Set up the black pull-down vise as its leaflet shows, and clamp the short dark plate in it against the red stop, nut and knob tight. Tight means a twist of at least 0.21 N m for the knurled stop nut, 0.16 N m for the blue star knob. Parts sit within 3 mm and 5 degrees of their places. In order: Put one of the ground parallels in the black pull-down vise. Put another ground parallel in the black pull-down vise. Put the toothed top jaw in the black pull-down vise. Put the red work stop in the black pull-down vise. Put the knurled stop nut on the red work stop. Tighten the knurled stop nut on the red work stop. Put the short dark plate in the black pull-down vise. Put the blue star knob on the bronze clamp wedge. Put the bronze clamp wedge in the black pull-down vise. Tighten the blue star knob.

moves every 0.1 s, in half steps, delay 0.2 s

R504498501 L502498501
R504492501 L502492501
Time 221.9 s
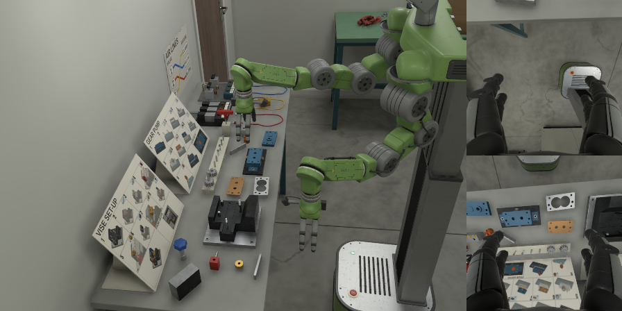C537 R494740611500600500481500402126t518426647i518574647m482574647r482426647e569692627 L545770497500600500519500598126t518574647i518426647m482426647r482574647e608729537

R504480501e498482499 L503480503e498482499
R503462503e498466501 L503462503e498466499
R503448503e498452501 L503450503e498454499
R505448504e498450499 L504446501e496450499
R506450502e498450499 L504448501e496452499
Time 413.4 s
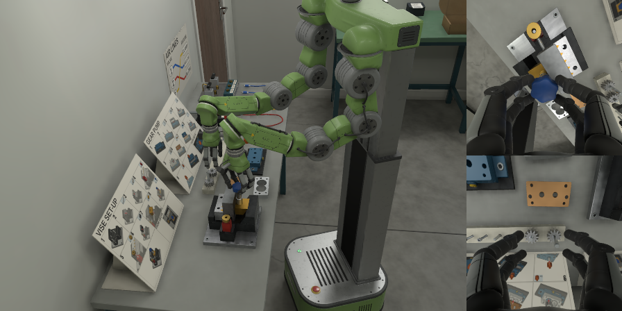C537 R459770601500600500487500401064t519460647i518540647m482540647r482460647e528718636 L486757542500600500422500563034t519525646i518475646m482475646r482525646e557722554

L503498503500382500500t500502500m500498500
L504498501500380500500
L502498501500380500500
L502498501500382500500
L501498502500382500500
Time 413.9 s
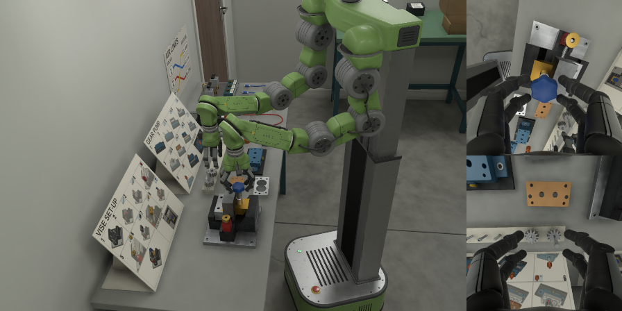C537 R459770601500600500487500401064t519460647i518540647m482540647r482460647e528718636 L486757542500600500403500477044t519530646i518470646m482470646r482530646e559717555

L502498501498382499500
L502500501500380500500
L501500502499380502500e500492500
L503498503499382502500e498502499
L504498501500382500500e498504499
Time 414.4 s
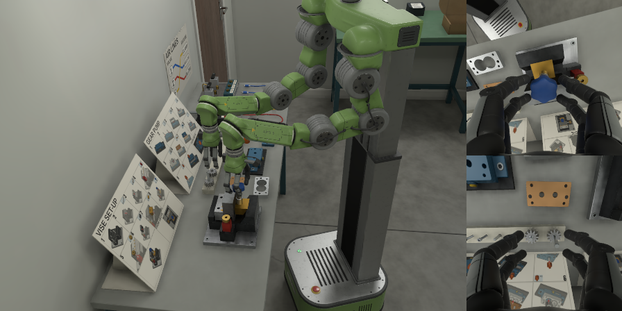C537 R459770601500600500487500401064t519460647i518540647m482540647r482460647e528718636 L486757542500600500484500401044t519530646i518470646m482470646r482530646e560710555

L502498501500380500500e496500499
L502500501500380500500e496500499
L502498501500382500500e496500499
Re498498499 L502498501500382500500e496504499
L502498501500380500500e498500499
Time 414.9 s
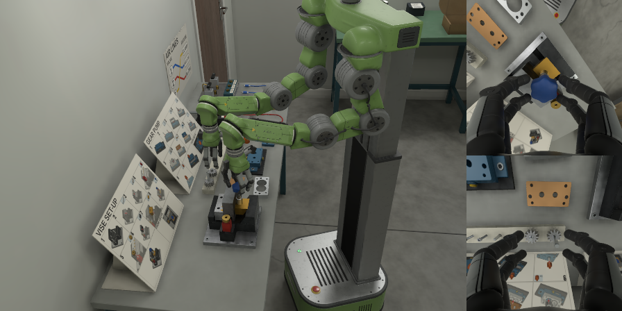C537 R459770601500600500487500401064t519460647i518540647m482540647r482460647e528719636 L486757542500600500578500438044t519530646i518470646m482470646r482530646e560711555

L502498501499380502500e498498499
L502498501499380502500e498500499
L503500503500380500500e498502499
L503500503500380500500e498498499
L502498501499382502500e500500500
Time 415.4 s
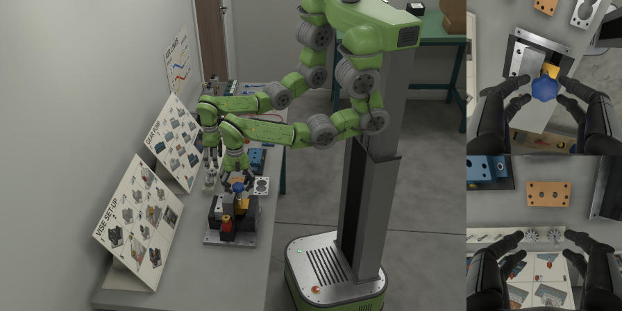C537 R459770601500600500487500401064t519460647i518540647m482540647r482460647e528718636 L486757542500600500596500528044t519530646i518470646m482470646r482530646e560711555

L502498501499390502500e500500500
L502498501500428500500
L502498501500470500500
hold
hold
